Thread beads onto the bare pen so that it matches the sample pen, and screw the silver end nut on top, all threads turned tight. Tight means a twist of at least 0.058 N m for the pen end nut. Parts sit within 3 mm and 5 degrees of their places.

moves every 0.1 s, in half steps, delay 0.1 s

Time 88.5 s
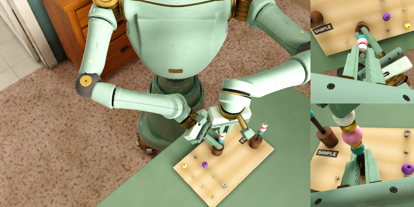C558 R548738354574552458451501413010e438701395 L546716356499600501400499493013e609670392

L499500502499606502500
L499500502499606502500
L499500502499606502500
L499500502499606502500
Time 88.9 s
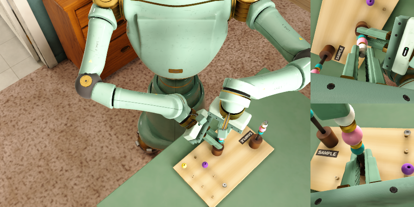C558 R548738354574552458451500413010e438701395 L546716356499600501426498568013e608677391

L499500502500602500500
L499500502500586500500
L499500502499566502500
L499500502500538500500
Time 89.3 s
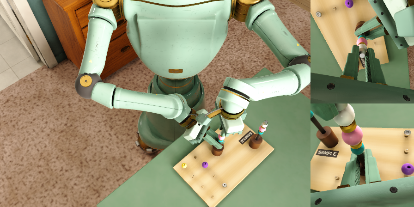C558 R548738354574552458451500413010e438701395 L546716356499600501488498599013e606684390

L499500502500512500500
L499500502500502500504
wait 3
R499498502502500501520 L499500502500500500514
hold
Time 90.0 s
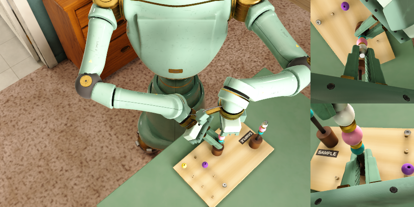C558 R548738355574552458451500413010e438701395 L546716356499600501499499600012e606685390

hold
hold
R489498508499500502520 L500488500500500500514
R466494521 L500470500
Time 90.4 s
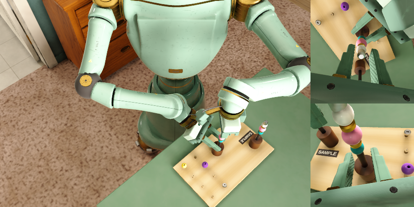C558 R548738355574553459451501413030e438701394 L546716357499600501499499600026e606685390

R445480532498500499500 L499452502497498501500
R432460538 L499436502497496501500
R436442538 L499432502500496500500
R452430531 L500436500500496500500e496434503
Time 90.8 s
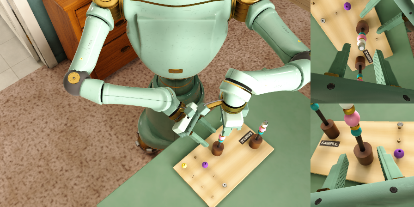C558 R537734360574552458451500413050e426699397 L546707356499600500498500600040e606677390

R469434520 L502448501500496500500e499440506
R482444513e478466504 L502458501500496500500e497458505
R490464506 L502474501
R496484503 L500490500
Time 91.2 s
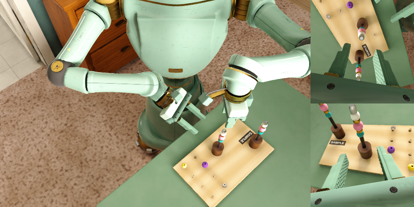C558 R529720366574552458451500413050e417690399 L546695356499600500495500600040e605665391

L500496500
hold
hold
hold
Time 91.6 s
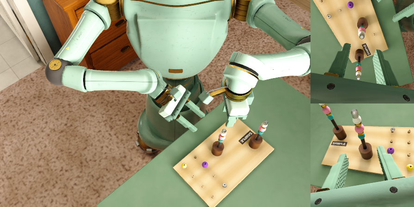C558 R529718366574552458451500413050e417688399 L546694356499600500494499600040e605664391

hold
hold
hold
hold
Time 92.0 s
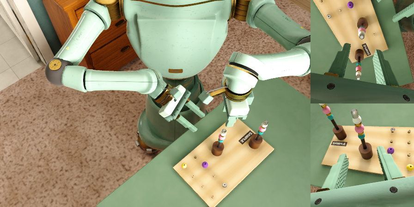C558 R529718366574552458451500413050e417689399 L546694356499600500494499600040e605664391

hold
hold
hold
hold
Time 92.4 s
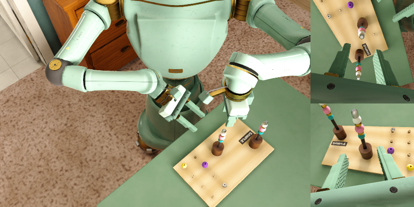C558 R529718366574552458451500413050e417689399 L546694356499600500494499600040e605664391

done
